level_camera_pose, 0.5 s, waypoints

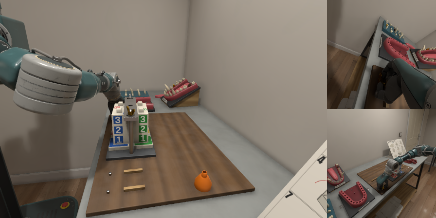R -214 322 740, 0 100 -1, 7 1 100, 7, tips 17 27 107, 19 56 108, 6 43 74, -10 40 66, -21 39 60. Camera 1151, 2 34 94, 100 -5 0
R447580435500600499507501600007t500500500i500500500m500500500r500500500l500500500

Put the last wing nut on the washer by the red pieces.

R447568434500600499507501600001t500504499i500497497m500500496r500500496l501500497
